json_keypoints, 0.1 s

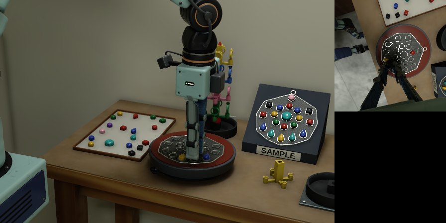R 437 -246 73, 0 0 -100, 100 -5 0, 19. Base. Camera -563 -524 575, 88 30 -38, 33 -94 2
{"arm": {"points": [437.1, -246.2, 192.8, 417.1, -245.3, 72.9, 456.0, -247.2, 72.7]}, "base": [0.0, 0.0, 0.000]}

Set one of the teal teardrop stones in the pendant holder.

{"arm": {"points": [437.1, -246.2, 187.8, 420.0, -245.4, 67.9, 453.1, -247.1, 67.7]}, "base": [0.0, 0.1, 0.000]}
